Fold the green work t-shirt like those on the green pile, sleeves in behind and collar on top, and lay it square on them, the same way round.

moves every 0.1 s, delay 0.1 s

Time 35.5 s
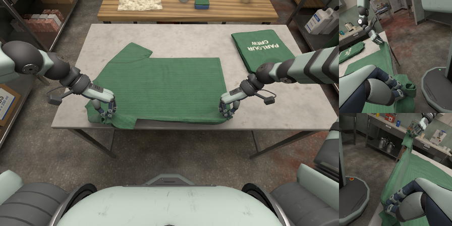C562 R556639319500592460401506514000t512528605i518540605m504542606r489539602e590541291 L447620308499592460403490479000t513469605i518457606m503459606r490461603e388543272 E500562

R500496515493498501500 L501492531493503498500
R500498514493498501500 L501495530493503498500
R500499513494499501500 L501497528494503499500
R500500511495499501500 L500499525495502499500
R501500510496499501500 L500501523495501499500
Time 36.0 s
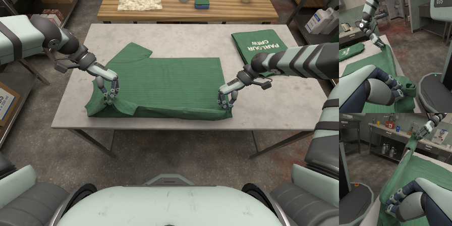C562 R556638328499585448401505510000t512528605i518539605m504542606r489539602e588550296 L447616326499585448401491487000t513469605i518457606m503459606r490461603e402542287 E500562

R500500508496499501500 L500502519496501499500
R500500506496499500500 L500502515497502499500
R500500503 L500501508
hold
hold
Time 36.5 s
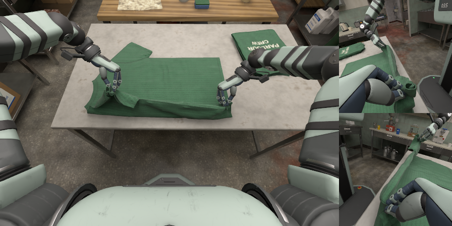C562 R556638331500582443400505508000t512528605i518539605m504542606r489539602e586556299 L447617334499582443401492489000t513469605i518457606m503459606r490461603e411546296 E500562

hold
hold
hold
hold
hold
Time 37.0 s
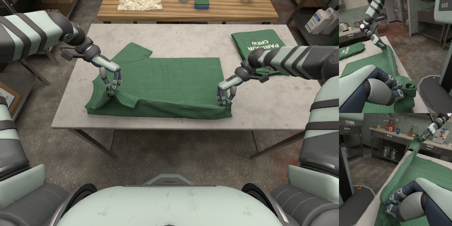C562 R556638331500582443400505508000t512528605i518539605m504542606r489539602e586556299 L447617334499582443401492489000t513469605i518457606m503459606r490461603e411546296 E500562

hold
hold
L500499499
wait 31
L500500498
R500499497 L500500496 B502500500
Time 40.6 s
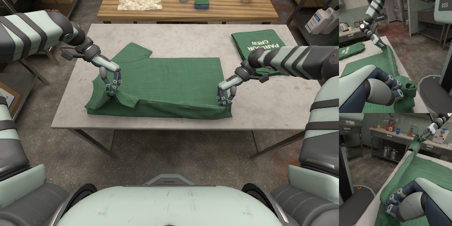C562 R556638331500582443400505508000t512528605i518540605m504542606r489539602e586556299 L447617334499582443401492489000t513469605i518457606m503459606r490461603e412546296 E500562

R500499495 L500499495 B504500500
R500500494 L499499495 B505500500
R500500494 L499500494 B506500500
R499499492 L500499491 B507500500
R500499490 L500498490 B508500500
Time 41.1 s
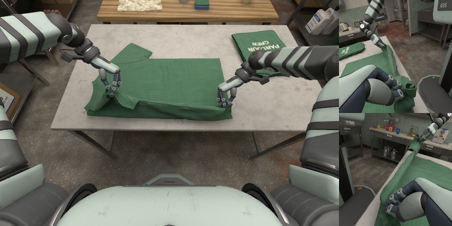C562 R556638330500582443400505508000t512528605i518540605m504542606r489539602e587555299 L447617333499582443401492489000t513469605i518457606m503459606r490461603e410545295 E500562

R500499489 L499499489 B509500500
R500499489 L499500488 B511500500
R500500488 L500500488 B512500500
R499500487 L500500487 B512500499
R499499485 L500499486 B513500499
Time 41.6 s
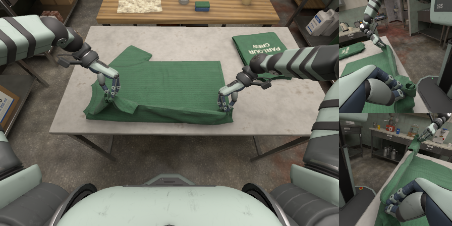C562 R556638324500582443400505508000t512528605i518540605m504542606r489539602e588551297 L447617327499582443401492489000t513469605i518457606m503459606r490461603e406544292 E500562

R500498484 L499498484 B514500500
R500499484 L499499484e490502494 B515500500
R500500484 L499500484 B516500500
R500500484 L500500484 B516500500
R500499484 L500499483 B516500500
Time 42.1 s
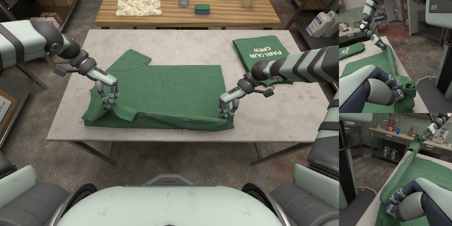C562 R555639316500582443400505508000t512528605i518540605m504542606r489539602e589547295 L447617319500582443401492489000t513469605i518457606m503459606r490461603e400544287 E500562

R500499482e505495494 L500499481 B516500499
R500499482 L499499481 B517500499
R500499482 L499499482 B517500500
R500499483 L500500483 B517499500
R500500483 L500500483 B517499500
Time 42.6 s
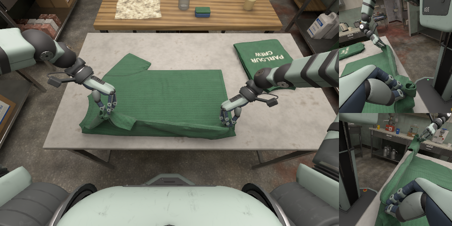C562 R555638308500582443400505508000t512528605i518540605m504542606r489539602e591543292 L447617310500582443401492489000t513469605i518457606m503459606r490461603e395543281 E500562

R500499483 L500499483 B516500500
R500499483 L500499482 B516500500
R499499483 L499499482 B516500499
R500499483 L499499483 B516500499
R500499485 L500500485 B515500500
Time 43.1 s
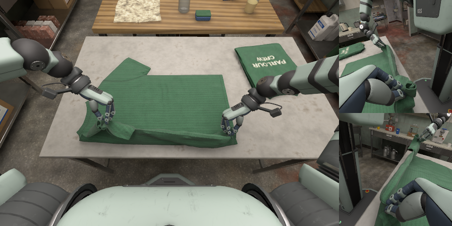C562 R555638299500582443400505508000t512528605i518540605m504542606r489539602e592539289 L447617301500582443401492489000t513469605i518457606m503459606r490461603e390543275 E500562

R500500486 L500500485 B514500500
R500500486 L500499486 B513500500
R500499486 L500499486 B513500500
R500499487 L500500487 B512500500
R500499489 L500500488 B511500499
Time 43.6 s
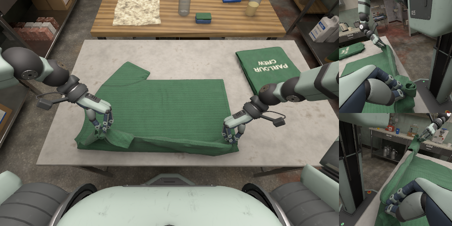C562 R555638291500582443400505508000t512528605i518540605m504542606r489539602e592537287 L447617294500582443401492489000t513469605i518457606m503459606r490461603e386544270 E500562

R500500490 L500499490 B509500499
R501500491 L500499491 B508500500
R501499491 L500499492 B507500500
R500499493 L500499493 B506500500
R500500495 L500499494 B505500500
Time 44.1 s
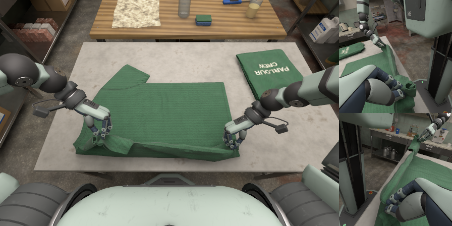C562 R555638286500582443400505508000t512528605i518540605m504542606r489539602e593535285 L447617289500582443401492489000t513469605i518457606m503459606r490461603e384545266 E500562

R500500496 L500500496 B503500500
L500500497 B502500500
hold
hold
R500499499
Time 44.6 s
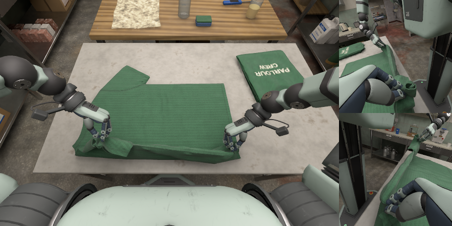C562 R555638285500582443400505508000t512528605i518540605m504542606r489539602e593535285 L447617287500582443401492489000t513469605i518457606m503459606r490461603e383546265 E500562

hold
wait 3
Le499504501
Le496511502
Le495516502
Le495517502
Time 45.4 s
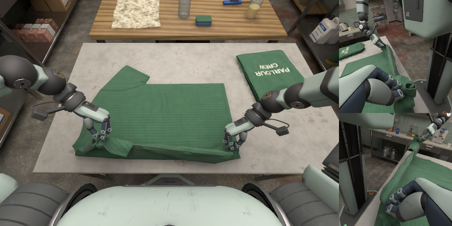C562 R555638285500582443400505508000t512528605i518540605m504542606r489539602e593535285 L447617288500582443401492489000t513469605i518457606m503459606r490461603e382548266 E500562

Le496518503
Le497515503
Le498514503
Le498514503
Le498513503
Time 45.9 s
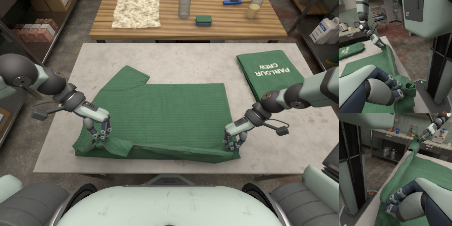C562 R555638285500582443400505508000t512528605i518540605m504542606r489539602e593535285 L447617288500582443401492489000t513469605i518457606m503459606r490461603e380557266 E500562

hold
Re507504497 Le500505502
Re513506494
R501500500e511506495 L501499500
R503500502499500500500e505506500 L500500505498500500500
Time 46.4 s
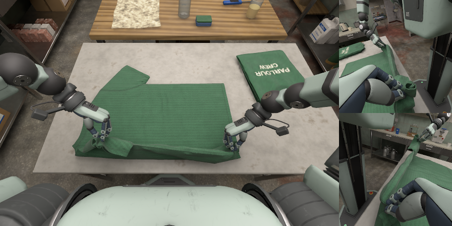C562 R555638285500582443400505508000t512528605i518540605m504542606r489539602e596536283 L447617288500582443401492489000t513469605i518457606m503459606r490461603e379561267 E500562

R504500505497500500500 L499502511497501499500
R502500507496499500500 L499504516496501499500
R500501509496499500500 L500505518496501500500
R500502509495500501500 L500506519496501500500
R501503509495500501500 L501507520495501499500
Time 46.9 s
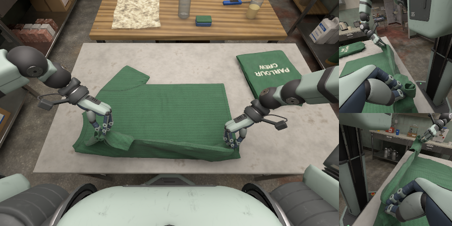C562 R556639288500579438400505507000t512528605i518540605m504542606r489539602e596539285 L446619294500579438401492491000t513469605i518457606m503459606r490461603e383560274 E500562

R501504510494499500500 L501509521494501499500
R500504511494499500500 L501512522494501499500
R500505512494500501500 L500515523494501499500
R500506512494500501500 L501516523494501499500
R500508511494499501500 L501517522494501499500
